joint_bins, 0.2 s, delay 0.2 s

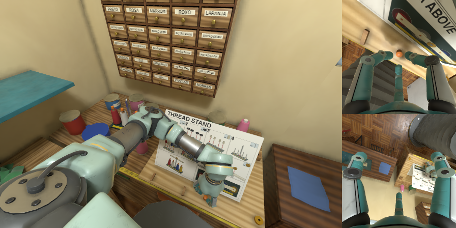R joints 154 56 -113 103 -111 150 76, 336 -340 1405, 0 0 -100, 0 100 0, 142, tips 0 -82 147, 71 41 147, -71 41 147. L joints 68 23 -99 114 -147 100 47, 374 59 896, 0 1 -100, 96 -27 0, 31, tips 0 23 146, 20 -12 146, -20 -12 146. Torso joints 491. Base. Camera 96 46 1536, 63 43 -65, 57 -82 0

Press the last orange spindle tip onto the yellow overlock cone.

128 128 128 128 128 128 128 255 128 128 128 128 128 128 128 128 128 124 127 127 123 126 124 127 55 128 128 128 128 128 128 128 128 128 128 128 128 128
